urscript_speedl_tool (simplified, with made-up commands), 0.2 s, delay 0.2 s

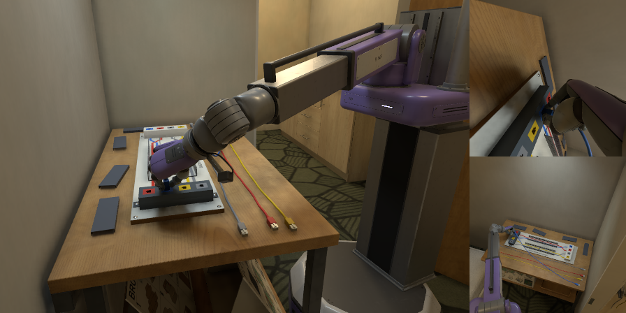R -147 305 640, -14 77 63, -96 4 -27, 0, tips 11 44 121, 15 66 123, 6 33 70, -8 29 64, -17 31 56. Base. Camera 349, 0 35 94, 100 0 0

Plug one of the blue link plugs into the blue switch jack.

speedl(in_tool([-0.011, 0.006, -0.022, 0.00, 0.00, 0.00]), a=5)
rq_move(255)
set_thumb([-0.014, -0.072, 0.026])
set_index([-0.010, 0.079, 0.015])
set_middle([0.000, 0.000, 0.000])
set_ring([0.001, -0.001, 0.010])
set_little([0.003, 0.000, -0.005])
set_base([0.000, 0.000, 0.00])
